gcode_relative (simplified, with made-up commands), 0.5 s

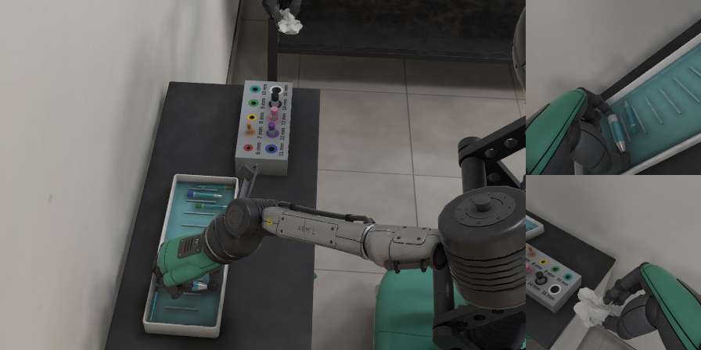R 499 -240 118, -7 36 -93, 97 23 1, 8, tips 12 29 125, 25 53 126, 7 51 127, -10 43 56, -22 42 51. L 577 311 20, 1 -1 -100, -100 -6 0, 37, tips 15 -12 124, 15 -82 125, 7 -45 63, -11 -42 56, -22 -41 51. Base. Camera 385 897 960, 9 -65 -75, -99 -13 0

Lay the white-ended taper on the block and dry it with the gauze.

T1 G91 G1 X0.0 Y0.0 Z0.0 A0.0 B0.0 C0.0 S0.0
T2 G91 G1 X-2.0 Y-11.6 Z30.1 A0.0 B0.5 C4.0 S22.1
